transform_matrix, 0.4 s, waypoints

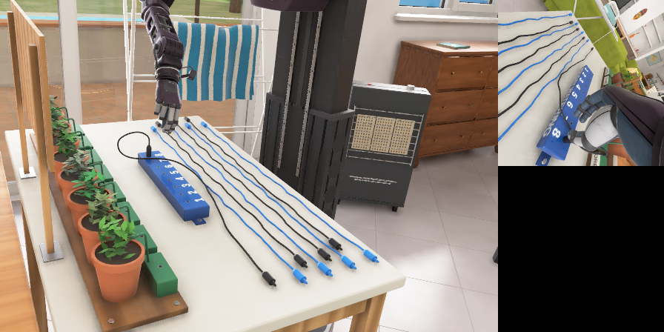R 327 -118 109, 20 -11 -97, 36 93 -3, 19, tips 12 23 104, 20 55 106, 5 55 105, -9 33 55, -19 33 48. Base. Camera 1025 857 536, -66 -63 -40, -72 69 9
matrix: -0.911 0.359 0.202 0.327 0.344 0.933 -0.107 -0.118 -0.226 -0.028 -0.974 0.109; gripper: 0.019; thumb: 0.012 0.023 0.104; index: 0.020 0.055 0.106; middle: 0.005 0.055 0.105; ring: -0.009 0.033 0.055; little: -0.019 0.033 0.048
base: 0.000 0.000 0.000

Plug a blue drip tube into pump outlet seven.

matrix: -0.984 0.059 0.167 0.307 0.046 0.996 -0.081 -0.148 -0.171 -0.072 -0.983 0.130; gripper: 0.018; thumb: 0.012 0.024 0.105; little: -0.018 0.033 0.049
